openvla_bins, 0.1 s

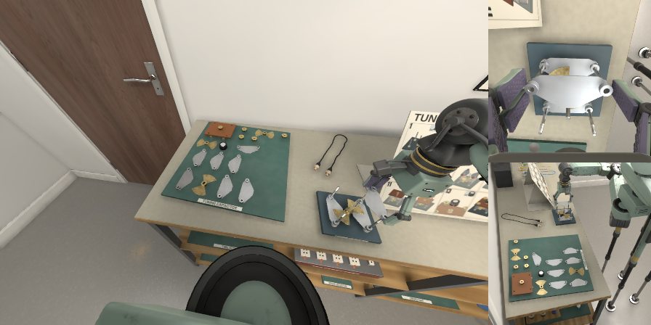R 359 103 429, -1 67 74, -15 73 -67, 96. Base. Camera 494, 0 -67 -74

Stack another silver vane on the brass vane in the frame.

128 129 129 128 128 128 187 128 128 128
